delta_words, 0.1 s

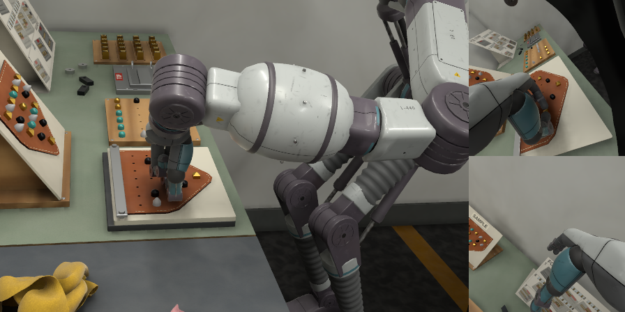R -386 156 1517, 0 100 0, -91 0 -41, 119, tips 21 -14 152, 30 130 154, 6 130 155. L -69 554 1022, 1 100 -5, 31 -5 -95, 1, tips 24 -42 132, 27 -70 135, 9 -56 79. Camera 1357, 3 42 91, 100 -8 0

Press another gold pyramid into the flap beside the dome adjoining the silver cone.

R left 1 down 1 near 1 tipaway 0 L down 6 tipaway 0 close 1t501494499i501505498m500500500
